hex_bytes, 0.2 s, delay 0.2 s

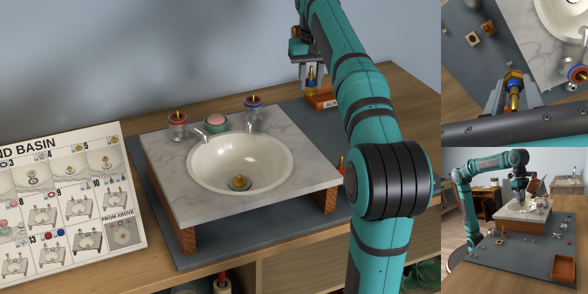R 208 674 1211, 1 100 0, -100 1 -10, 30. Camera 924, -2 58 81, 100 3 0

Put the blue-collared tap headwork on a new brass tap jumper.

6FCA137FE800805624DE5
